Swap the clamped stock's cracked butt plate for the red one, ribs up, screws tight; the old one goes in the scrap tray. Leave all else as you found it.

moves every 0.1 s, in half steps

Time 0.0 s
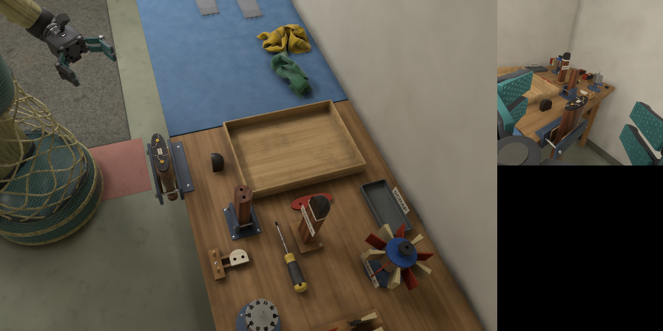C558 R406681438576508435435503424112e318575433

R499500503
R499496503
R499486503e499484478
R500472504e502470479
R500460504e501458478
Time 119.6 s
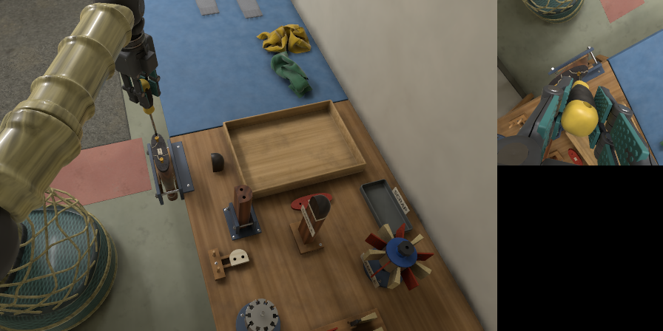C558 R446667403501600500558500582031e425599286

R500500500500608500500
R500500500500608500500
R501500502502608499500
R501498502502608499500
R500498500500608500500
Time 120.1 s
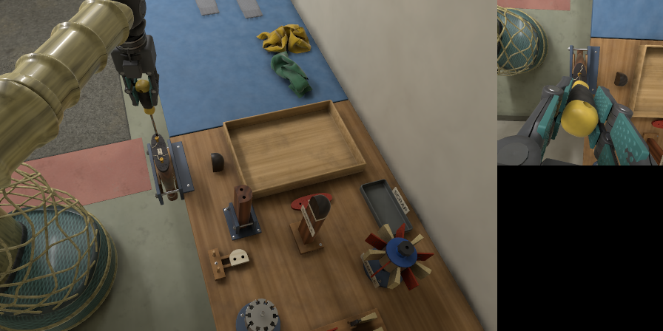C558 R447667403500600500600500493031e419587289

R498500501500608500500
R500500500499606498500
R500500500499608498500
R500500500500610500500
R500500500500612500500
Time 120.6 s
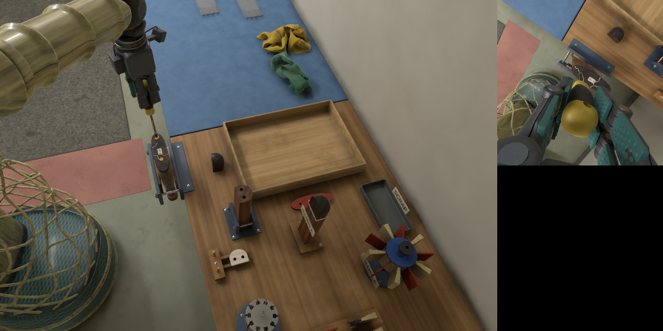C558 R447668404500600500546500411031e410573295

R500498500499612498500
R498498501499614498500
R499498503501616497500
R501500502501618497500
R500500500500618500500
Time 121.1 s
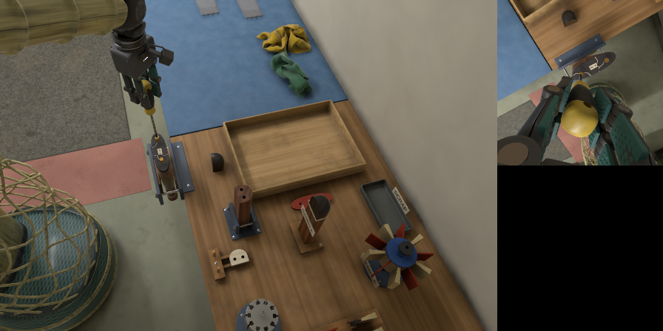C558 R447668404501600500442501418031e398557307

R499498498500604500500
R500498500500558500500
R500498500500518500500
hold
hold
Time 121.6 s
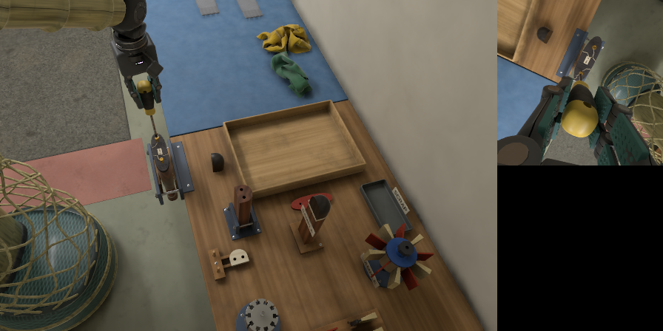C558 R447668403500600500411500455031e392551314

R498502501
R498506501
R500512500
R500514500500492500500
R498514501500450500500
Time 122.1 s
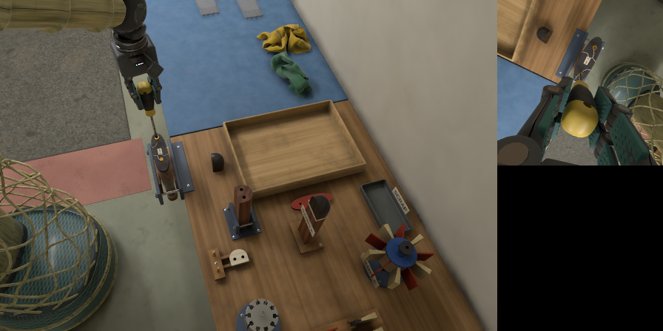C558 R447669403501600500412500453031e392552314

R500512500499404503500
R501512497500384504500
R501512497502382504500
R499512498501384502500
R497512499501386502500
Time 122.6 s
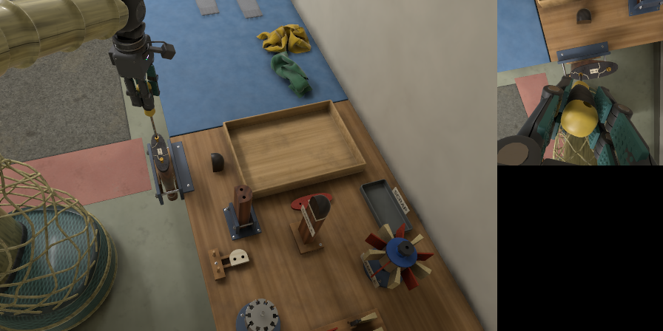C558 R447669404501600500492500400031e405566300

R500512500499386503500
R501512497499386503500
R501512497499386503500
R501510497499386503500
R502510499499388503500
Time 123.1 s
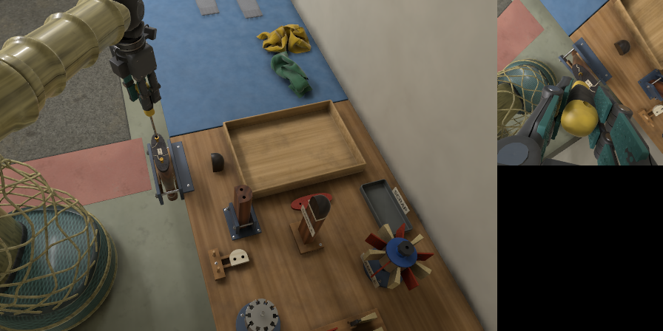C558 R446669403501600500583499444031e416581291

R502510499499390503500
R500510500501390502500
R500510500500390500500
R500510500500392500500
R501510502501392502500
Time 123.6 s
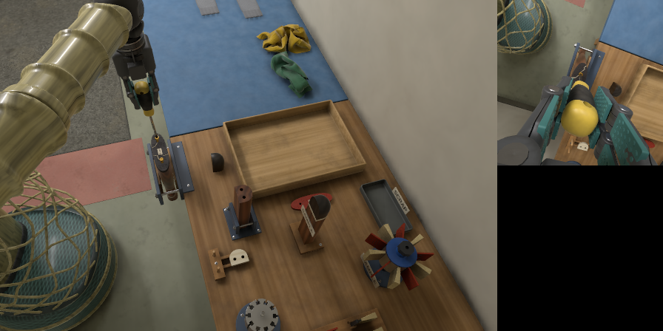C558 R446669403501600500594499533031e422594287

R503508501501392502500
R503508501501392502500
R501508502501392502500
R499508503502392499500
R501508502503394501500
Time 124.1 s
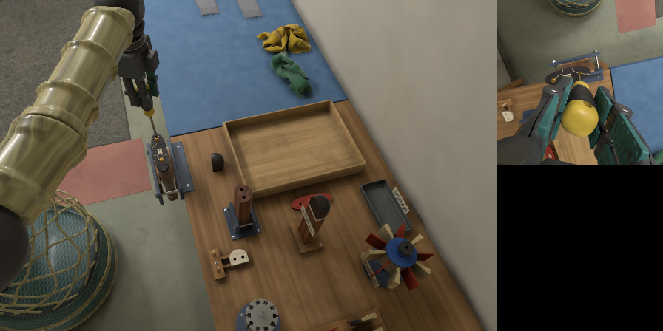C558 R446669403501600499513501599031e427604286

R501508502503396501500
R501508502503396503500
R499506503502396504500e515548493
R499506503502396504500
R499506503502402504500
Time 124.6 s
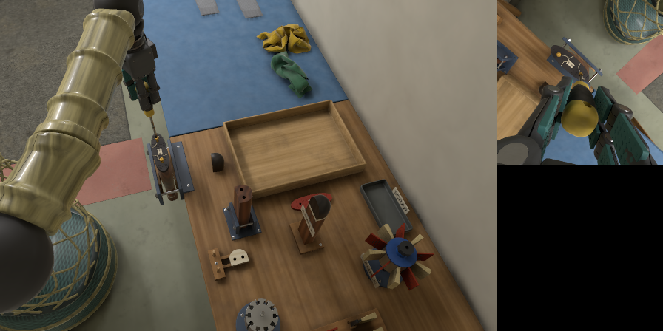C558 R446669403501600498425502567031e430614285

R499506503503438503500
hold
hold
hold
R500496500502506504500
